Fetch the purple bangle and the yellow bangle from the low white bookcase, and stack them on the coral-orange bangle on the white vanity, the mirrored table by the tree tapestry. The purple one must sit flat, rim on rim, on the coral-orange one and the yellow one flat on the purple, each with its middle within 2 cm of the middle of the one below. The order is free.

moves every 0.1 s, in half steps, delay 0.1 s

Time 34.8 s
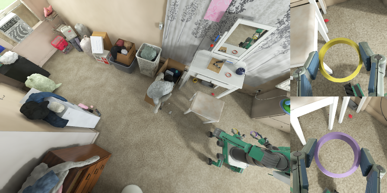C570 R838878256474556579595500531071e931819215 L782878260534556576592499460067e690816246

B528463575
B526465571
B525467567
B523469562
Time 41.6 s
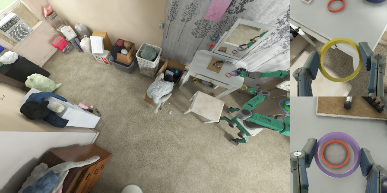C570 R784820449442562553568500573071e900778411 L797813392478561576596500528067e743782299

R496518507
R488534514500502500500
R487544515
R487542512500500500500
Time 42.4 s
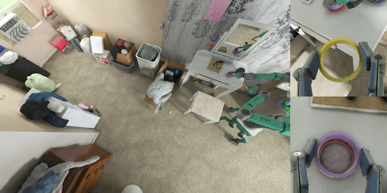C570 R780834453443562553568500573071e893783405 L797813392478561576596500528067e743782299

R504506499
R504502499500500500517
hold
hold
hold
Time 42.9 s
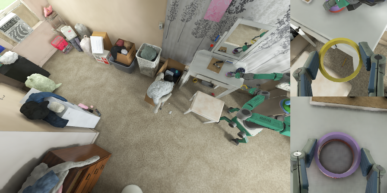C570 R780834453443562554568500573071e893783405 L797813392478561576596500528067e743782299

hold
hold
R503492497500500500500
hold
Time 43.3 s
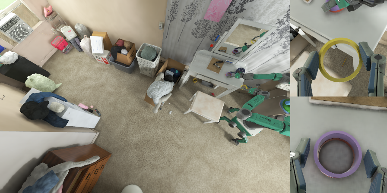C570 R780835453443562553568500573089e893783405 L797813392478561576596500528067e743782299

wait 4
R504496499
hold
hold
R503496497
hold
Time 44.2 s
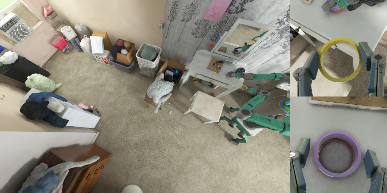C570 R780835453443562553568500573089e893783405 L797813392478561576596500528067e743782299

R506490497
R513466490
R522436482
R534420470501500501500e545484532
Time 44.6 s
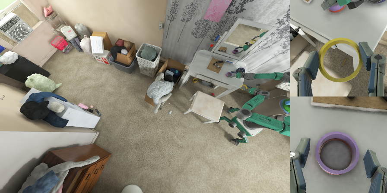C570 R782829451443562554568500573089e897781408 L797813392478561576596500528067e743782299

R547416460503500503500e556484535
R559426452504500504500
R569434450506500506500
R583454456504500504500
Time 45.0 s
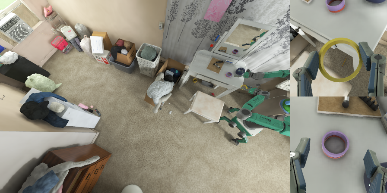C570 R794814442441559555568500573089e911778416 L797813392478561576596500528067e743782299

R594468468503500503500
R602480476 L503496500
R605486482e596502516 L501496504
R599488485e590502510 L494498534
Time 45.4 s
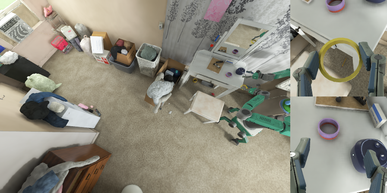C570 R814809436440557556568500573089e930777420 L797813392478561576596500528067e743782299

R589490486 L483502566499500501500
R575492489 L479506590
R561494491 L474506600e530498546
R537494492 L474506606
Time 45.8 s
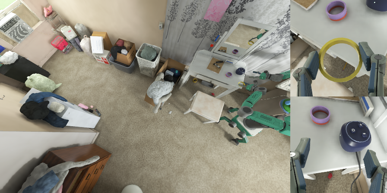C570 R831807434440557556568500573089e945776421 L792815413478562575596501528067e747781307

L473506604
L473504604
L471506603
L476504596
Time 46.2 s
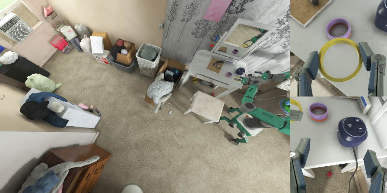C570 R832807434440557556568500573089e947776421 L787817432478562575596501528067e756779318

L479504587
L480502575
L483500558
L491498531
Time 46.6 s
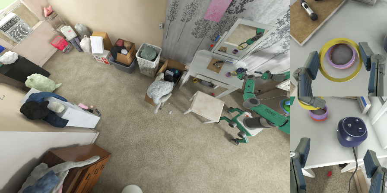C570 R832807434440558556568500573089e947776421 L783818450478562575596500528067e767776328

hold
hold
L500498497
hold
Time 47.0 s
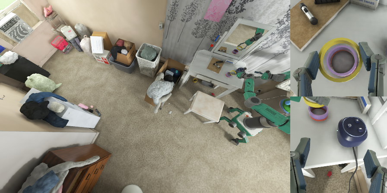C570 R832807433440557556568500573089e946776421 L782818451478561576596500528067e768776329

hold
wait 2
L499496496
R497498497 L499496493
hold
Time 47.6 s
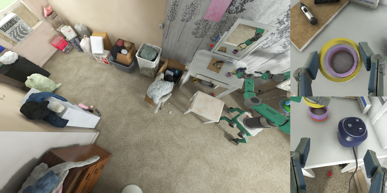C570 R831807434440557556568500573089e946776421 L782818451478562576596500528067e768776329

L499496496
hold
hold
L497512503e517514509
L493528510
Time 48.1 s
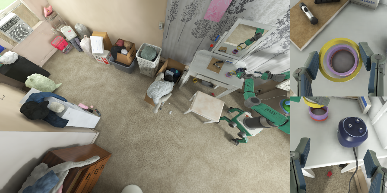C570 R831807433440557556568500573089e946776421 L782818451478562576596500528067e768777329

L494536511
L494530508500498500500
L497526503
L496522499500500500500
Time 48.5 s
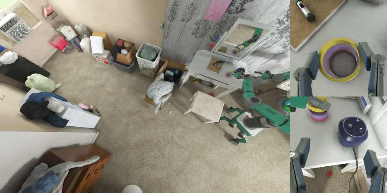C570 R831807434440558556568500573089e946776421 L781826453478562575596500528067e773780331

L499516496
L500510497
hold
L500498497500500500521
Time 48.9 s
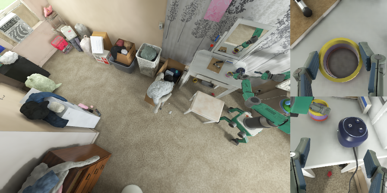C570 R831807433440558556568500573089e946776421 L781830454478562575596500528067e774781331

hold
L499496496
hold
hold
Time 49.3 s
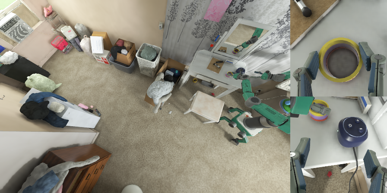C570 R831807433440557556568500573089e946776421 L781830453478562575596501528080e774781331

hold
hold
hold
L505462485
L509428469
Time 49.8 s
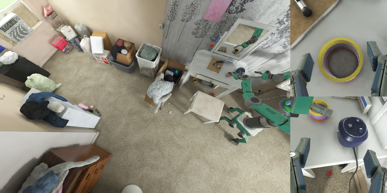C570 R831807434440558556568500573089e946776421 L781828453478562575596500528088e772780330

L512410449503500500500
L517416431506500500500e440484461
L521424418507500502500e440492452
L524436410507500502500e444494451
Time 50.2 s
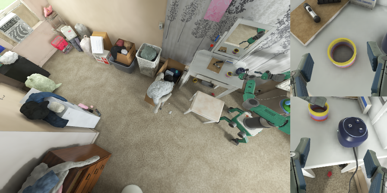C570 R831807433440557556568500573089e946776421 L785809438477559578596500528088e759776322

L524452407e453496454
L524466410503500500500
L524478421
L518484435
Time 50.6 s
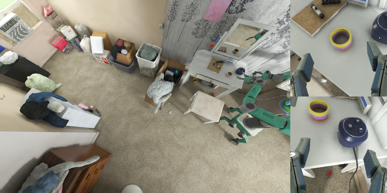C570 R831807433440557556568500573089e946776421 L791802420478557579596500528088e750775312

L511490462
hold
hold
L500498497
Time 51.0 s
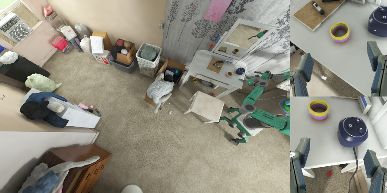C570 R831807433440558556568500573089e946776421 L791802417477557579596500528088e748775310

hold
hold
hold
hold
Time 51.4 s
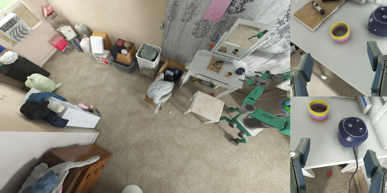C570 R831807433440558556568500573089e946776421 L791802417477557579596500528088e748775310

hold
hold
hold
hold
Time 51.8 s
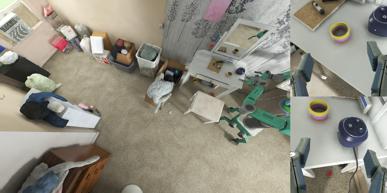C570 R831807433440558556568500573089e946776421 L791802417477557579596500528088e748775310

hold
